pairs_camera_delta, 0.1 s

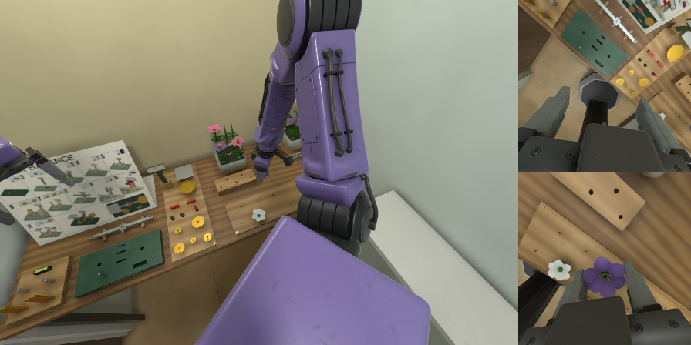R 13 3 744, -8 59 80, 33 -74 58, 52. L -443 49 374, 0 61 79, 57 -65 50, 94. Base. Head -55 52. Camera 730, 0 -61 -79

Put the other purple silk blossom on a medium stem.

R: position x=-26 y=-54 z=+1 rotation rx=+0.0 ry=-3.4 rz=-4.3 grip=-6 | L: position x=+0 y=+0 z=+0 | base forward=+0 left=+0 turn_left=+0.0 | head pan=+0.1 tilt=+0.0
